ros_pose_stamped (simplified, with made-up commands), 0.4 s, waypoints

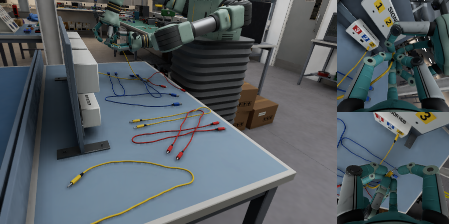R 583 -67 187, 30 -1 -95, 1 -100 2, 27, tips 0 -21 132, 18 10 132, -19 13 131. L 557 -59 190, 98 -17 -10, 9 -2 100, 4, tips 0 10 146, 9 -5 147, -7 -6 146. Base. Camera 766 1017 384, -41 -79 -46, -90 42 8
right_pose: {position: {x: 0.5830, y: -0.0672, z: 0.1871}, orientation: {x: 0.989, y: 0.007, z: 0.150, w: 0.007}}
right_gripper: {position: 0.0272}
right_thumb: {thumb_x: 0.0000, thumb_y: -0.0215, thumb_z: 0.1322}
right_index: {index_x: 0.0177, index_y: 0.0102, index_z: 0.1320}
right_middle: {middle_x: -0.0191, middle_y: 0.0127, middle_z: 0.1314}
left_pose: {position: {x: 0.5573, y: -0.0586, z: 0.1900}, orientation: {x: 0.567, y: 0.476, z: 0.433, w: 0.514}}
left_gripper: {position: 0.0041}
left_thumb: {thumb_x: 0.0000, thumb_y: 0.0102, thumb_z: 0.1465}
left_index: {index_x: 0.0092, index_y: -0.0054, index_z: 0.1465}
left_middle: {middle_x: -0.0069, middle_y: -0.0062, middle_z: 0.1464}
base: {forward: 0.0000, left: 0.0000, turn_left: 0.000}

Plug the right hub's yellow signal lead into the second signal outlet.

right_pose: {position: {x: 0.5854, y: -0.0676, z: 0.1898}, orientation: {x: 0.989, y: 0.007, z: 0.150, w: 0.007}}
right_gripper: {position: 0.0288}
right_thumb: {thumb_x: 0.0000, thumb_y: -0.0211, thumb_z: 0.1322}
right_index: {index_x: 0.0181, index_y: 0.0105, index_z: 0.1330}
right_middle: {middle_x: -0.0222, middle_y: 0.0104, middle_z: 0.1338}
left_pose: {position: {x: 0.5577, y: -0.0586, z: 0.1901}, orientation: {x: 0.567, y: 0.476, z: 0.433, w: 0.514}}
left_gripper: {position: 0.0000}
left_thumb: {thumb_x: 0.0000, thumb_y: 0.0007, thumb_z: 0.1418}
left_index: {index_x: -0.0038, index_y: 0.0016, index_z: 0.1385}
left_middle: {middle_x: 0.0044, middle_y: 0.0030, middle_z: 0.1385}
